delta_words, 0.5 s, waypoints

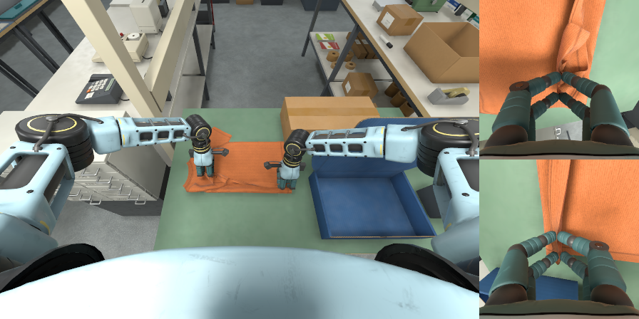R 176 655 263, 0 98 -20, 0 20 98, 0, tips 19 -10 129, 19 5 127, -19 8 129, -19 -8 128. L -130 639 307, 0 98 -21, 0 -21 -98, 0, tips 18 11 129, 19 -5 127, -19 -7 128, -19 7 128. Base. Head 0 60. Camera 690, 0 87 50, 100 0 0

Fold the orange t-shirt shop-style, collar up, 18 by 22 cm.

R right 1 down 4 away 6 tipnear 3t500518491i500476485m500473482r500527483 L down 12 away 16 tipnear 3t500482491i500525484m500526483r500473483 E499500
